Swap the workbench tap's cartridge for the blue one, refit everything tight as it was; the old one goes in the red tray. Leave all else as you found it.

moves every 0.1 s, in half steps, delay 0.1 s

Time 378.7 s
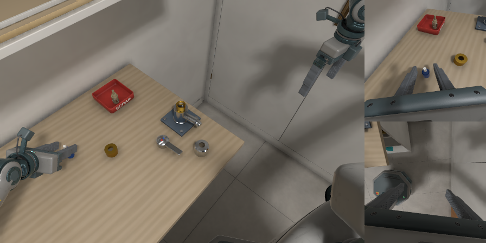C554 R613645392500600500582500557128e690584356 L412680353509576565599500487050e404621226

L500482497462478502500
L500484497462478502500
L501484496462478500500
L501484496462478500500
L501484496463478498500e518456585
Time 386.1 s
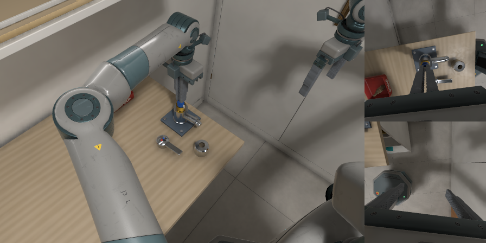C554 R613646392500600500582500557128e690584356 L504664391500600500573500431016e459598319

hold
L500496497500500500500
L498482496500498500500
L498460496500496500500
L485448487500486500537
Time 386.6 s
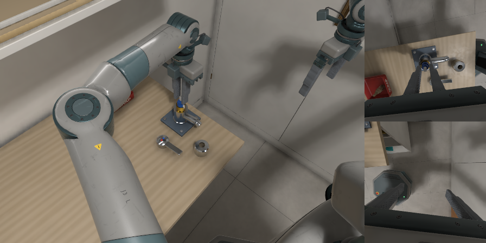C554 R613645392500600500582500557128e690584356 L504662391500600500573500432025e459597319

L463454475500470500500
L433478458500458500500
L408506442500454500500e422490444
L392528432500452500500
L387538430500452500500
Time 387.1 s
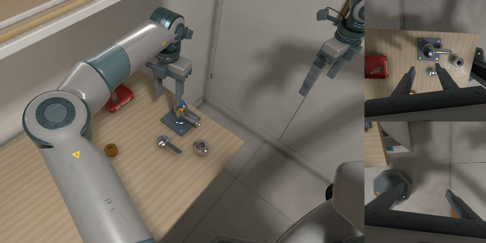C554 R613645392500600500582500557128e690584356 L490659382500600500590501456062e446593309

L387544430500452500500
L387546430498452499500
L387548430498452499500
L388548431500452500500
L389552430500452500500
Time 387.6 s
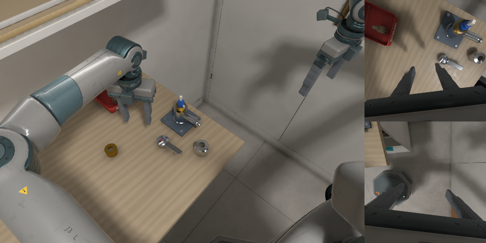C554 R613645392500600500582500557128e690584356 L465670368500600500600500491062e427597291

L391556431500452500500e441526423
L405560440500452500500
L429560454500452500500
L456548472500446500500
L479528485500430500500
